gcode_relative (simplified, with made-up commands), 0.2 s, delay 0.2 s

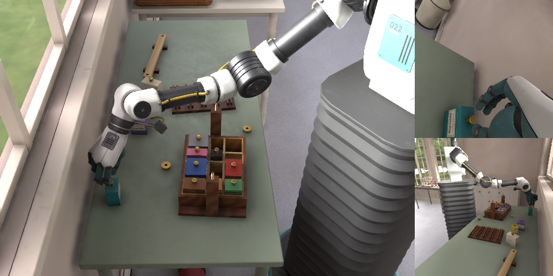R 627 -388 102, 14 -16 -98, 86 50 4, 21, tips 15 29 124, 24 65 126, 7 65 125, -10 40 66, -22 39 59. Base. Camera 899 412 1030, -43 -57 -70, -80 60 0

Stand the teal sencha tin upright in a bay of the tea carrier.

G91 G1 X0.2 Y0.2 Z-5.3 A0.0 B0.0 C0.0 S6.5
M100 (thumb) 0.1 2.7 0.0
M100 (index) 0.1 -5.2 -0.8
M100 (middle) 0.0 -4.5 -0.9
